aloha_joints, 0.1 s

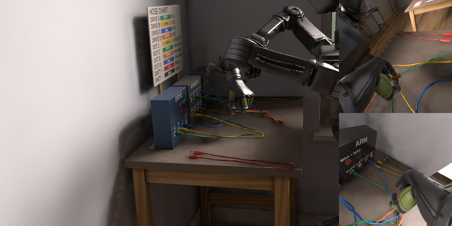R joints 138 42 -126 125 -87 102 -18, 404 -275 140, 23 0 -97, 1 -100 0, 9, tips 18 30 107, 18 64 108, 6 43 74, -10 40 66, -21 39 59. L joints 109 -1 -110 78 -53 110 38, 393 22 73, 12 12 -99, 78 -62 2, 1, tips 18 -35 106, 19 -56 108, 7 -45 63, -10 -42 56, -22 -42 51. Torso joints 257. Base. Camera 136 1535 504, 32 -91 -26, -95 -31 -7
[1.905, -0.026, -1.916, 1.365, -0.918, 1.911, 0.672, 0.01, 0.018, -0.035, 0.106, 0.019, -0.056, 0.108, 0.007, -0.045, 0.063, -0.010, -0.042, 0.056, -0.022, -0.042, 0.051, 2.401, 0.740, -2.199, 2.178, -1.517, 1.788, -0.317, 0.09, 0.018, 0.030, 0.107, 0.018, 0.064, 0.108, 0.006, 0.043, 0.074, -0.010, 0.040, 0.066, -0.021, 0.039, 0.059, 0.257, 0.000, 0.000, 0.000]

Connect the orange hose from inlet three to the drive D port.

[1.887, -0.025, -1.893, 1.346, -1.098, 1.962, 0.419, 0.00, 0.020, -0.049, 0.098, 0.022, -0.042, 0.099, 0.007, -0.044, 0.063, -0.010, -0.042, 0.056, -0.021, -0.041, 0.051, 2.403, 0.740, -2.198, 2.177, -1.515, 1.789, -0.319, 0.10, 0.017, 0.029, 0.106, 0.018, 0.064, 0.108, 0.006, 0.043, 0.074, -0.010, 0.040, 0.066, -0.021, 0.039, 0.059, 0.256, 0.000, 0.000, 0.000]
